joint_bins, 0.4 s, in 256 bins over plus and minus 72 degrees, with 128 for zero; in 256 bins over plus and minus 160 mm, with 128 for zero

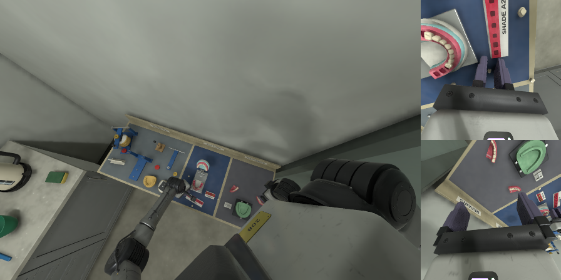R joints -65 10 0 140 4 -74 8, 20 -260 223, 0 0 -100, 0 100 0, 94. L joints 29 17 -85 68 51 -66 -119, 307 76 21, -26 -2 -97, -7 100 0, 17. Torso joints 688. Base. Camera 202 -36 961, 27 -23 -94, -65 -76 0

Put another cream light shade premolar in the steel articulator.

128 128 128 128 128 128 128 255 128 127 128 126 128 129 127 1 128 128 128 128
